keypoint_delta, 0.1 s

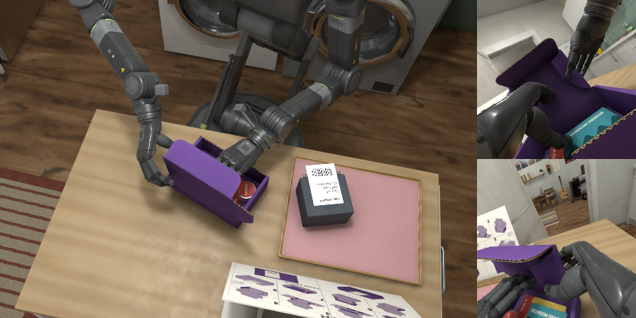R -101 1037 532, 69 57 -45, -55 0 -84, 43, tips 17 19 125, 21 76 126, 4 77 126, -13 77 122, -27 79 109. L -7 1094 533, -49 69 -53, 47 72 50, 83, tips 16 0 124, 21 -97 125, 4 -98 125, -13 -99 121, -28 -98 105. Base. Camera 1988, 4 87 48, 100 -5 0

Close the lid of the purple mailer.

R493502523497501497502501504t500502499i500499500m500500500l500500500 L500508500507510508493493494t499515496i500500500m500500500r499500500l500500500 B500500500
